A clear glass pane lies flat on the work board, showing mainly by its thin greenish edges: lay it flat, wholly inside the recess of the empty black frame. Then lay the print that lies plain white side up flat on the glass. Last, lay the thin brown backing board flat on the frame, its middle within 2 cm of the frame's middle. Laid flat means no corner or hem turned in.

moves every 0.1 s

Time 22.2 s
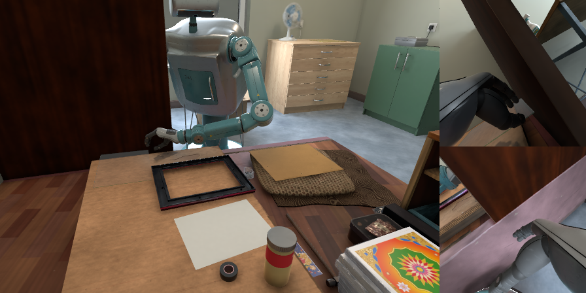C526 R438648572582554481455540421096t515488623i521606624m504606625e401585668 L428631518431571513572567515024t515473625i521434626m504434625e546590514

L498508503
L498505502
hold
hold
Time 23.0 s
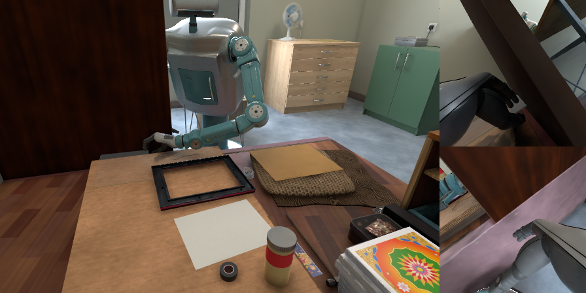C526 R438648572582554481455540421096t515488623i521606624m504606625e401585668 L424637519431571513572567515024t516473625i521434626m504434625e541592514

L488508498
L487504496
L486501494t498500499
L486500494
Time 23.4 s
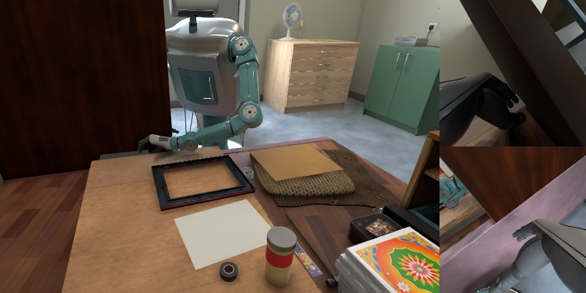C526 R438648572582554481455540421096t515488623i521606624m504606625e401585668 L418639518431571513572567515023t517472624i521434626m504434625e535592514

L488497494t497501499
L491494494t496500500
L495490495499500503500
L498488496499500507500t498500500i500501500
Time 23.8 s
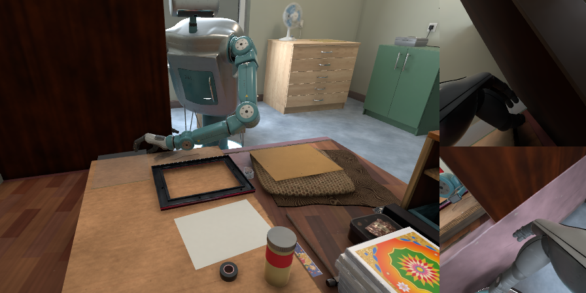C526 R438648572582554481455540421096t515488623i521606624m504606625e401585668 L415637517430571512572568515025t515474624i521434626m504434625e532592513

L501486497498499511500t500496499i500504499m500502499
L503487498497499515500t502491498i500507498m500504499
L504487499497499517500t502483496i500510497m500506498
L503488499498499516500t503478492i499513495m500507497
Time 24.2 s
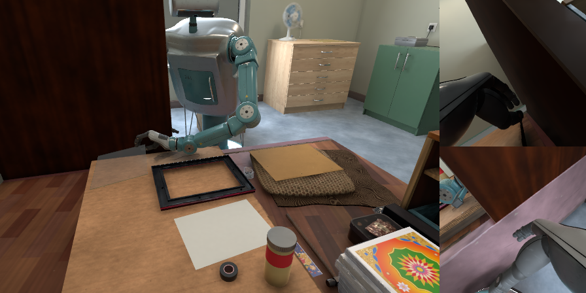C526 R438648572582554481455540421096t515488623i521606624m504606625e401585668 L416630515416553509554583513007t516463622i521443623m504439624e532592513

L502492500499500510500t502484494i499509497m500505498
Lt501491497m500504500
Lt500500501i500502500m500500501
Lt500503501i501499501m500498501
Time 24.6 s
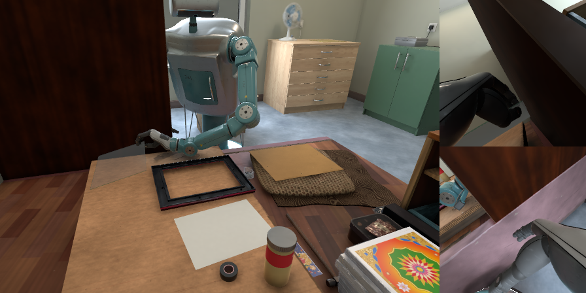C526 R438648572582554481455540421096t515488623i521606624m504606625e401585668 L416628515413548508549586512002t516460622i520445623m504442623e531593514

Lt500501501i501500501m500498501
Lt501490496i500506498m500502499
Lt502478490i499513494m500507497
hold
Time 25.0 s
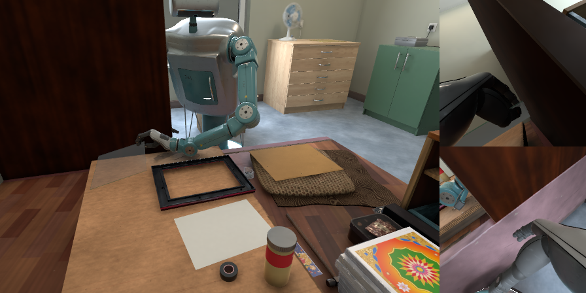C526 R438648572582554481455540421096t515488623i521606624m504606625e401585668 L416628515413548508549586513000t516459621i520447623m504444622e531593514

Lt503479490i499514494m501506498
Lm501506498
Lt503479490i500515494
Lt503477489m500506498
Li499515493m500507498
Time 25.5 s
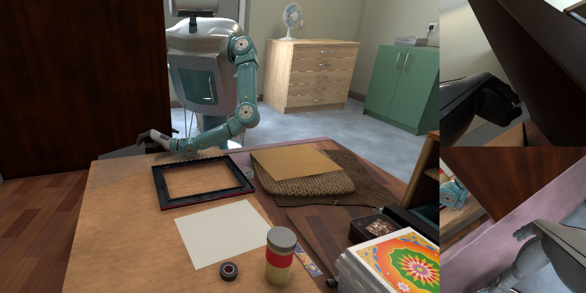C526 R438648572582554481455540421096t515488623i521606624m504606625e401585668 L416628515413548508549586513000t517460622i524449623m505446623e531593514

L500499500499500500500
L499494500495504501500t502475488e495492490
L497488498490508503500
L496485496488510504500
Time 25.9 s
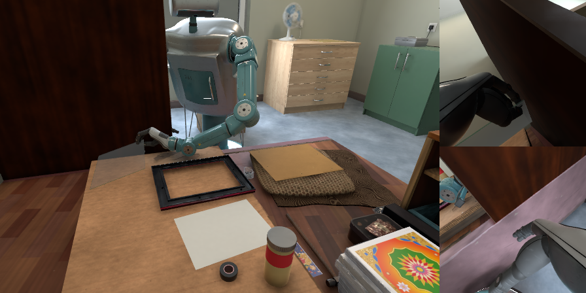C526 R438648572582554481455540421096t515488623i521606624m504606625e401585668 L415626515412546510547588504000t518460622i526449623m505448623e530590510

L496485497489511505500
L496485496495512505500t501474488i494515493m500502499
L496484495501513504500
L496483494505513504500i496518491
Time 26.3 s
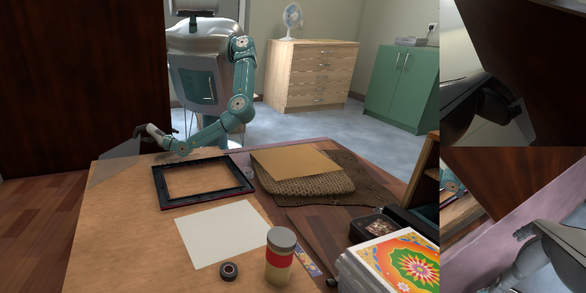C526 R438648572582554481455540421096t515488623i521606624m504606625e401585668 L413618513412540523539592489000t517458622i519446624m505448623e524583504

L496482493507511503500i499521489m500505498
L496480493511506502500
L496477493514500501500
L496476492516498501500
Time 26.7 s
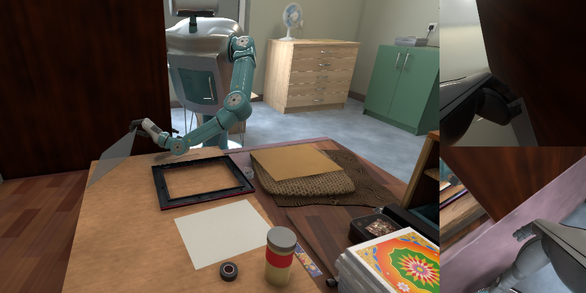C526 R438648572582554481455540421096t515488623i521606624m504606625e401585668 L412609511412533535536593503000t517458622i522446624m504448623e520579501

L497476491516498501500
L497475491516497501500
L497474492516497501500e505497497
L497475492517498501500e504496497
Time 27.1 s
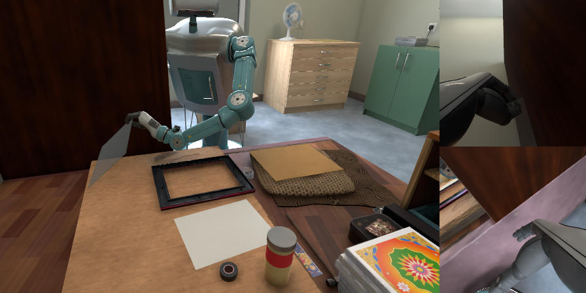C526 R438648572582554481455540421096t515488623i521606624m504606625e401585668 L411599507411524538535591523000t517458622i522446624m504448623e522578500

L497474491516498501500e504498498
L496473490516498501500e505498498
L496472490516498500500e505497497
L497472489516499500500e506496496
